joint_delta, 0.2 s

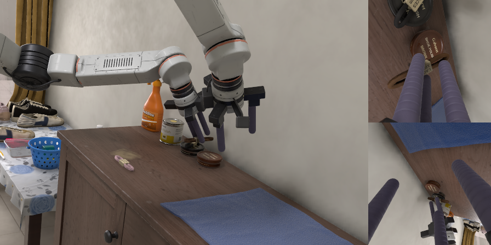R joints 146 21 1 100 18 -24 42, 719 -286 997, 47 27 -84, -73 -41 -54, 86. L joints 65 2 126 60 1 94 102, 836 -43 894, 53 -5 -84, 84 -7 54, 25. Torso joints 714. Camera 6 -1045 1304, 58 77 -28, 81 -56 15

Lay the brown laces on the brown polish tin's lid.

L500499500498500499500496
